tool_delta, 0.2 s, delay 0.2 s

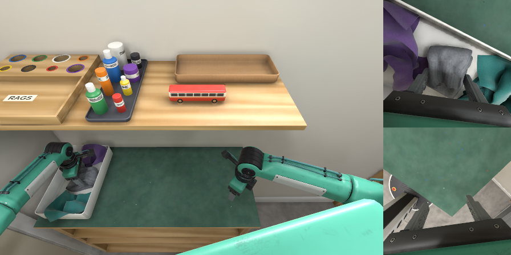R 180 702 299, -1 100 0, 64 1 77, 80. L -514 802 405, -1 100 1, 24 1 -97, 72. Base. Camera 1690, 0 75 66, 100 0 0

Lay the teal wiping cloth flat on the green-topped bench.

R500500500 L510527435500500510471
